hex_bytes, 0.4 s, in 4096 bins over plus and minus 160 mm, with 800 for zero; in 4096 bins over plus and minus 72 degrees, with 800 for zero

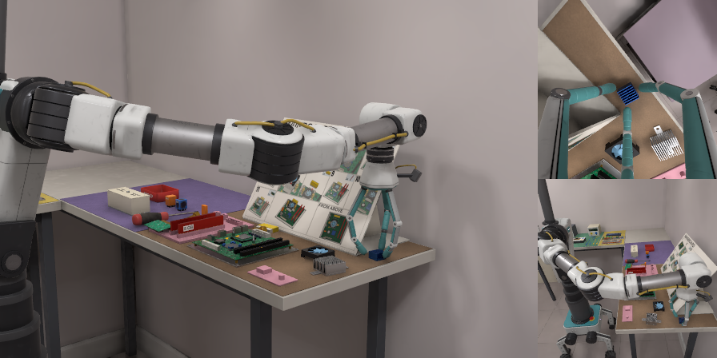R 244 489 1514, 0 100 0, -48 0 -88, 44, tips 0 -28 199, 25 14 199, -25 14 199. Base. Camera 510, 0 21 98, 100 0 0

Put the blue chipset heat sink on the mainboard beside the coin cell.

80880282C800800800BF4800800800800800800800800800800800800
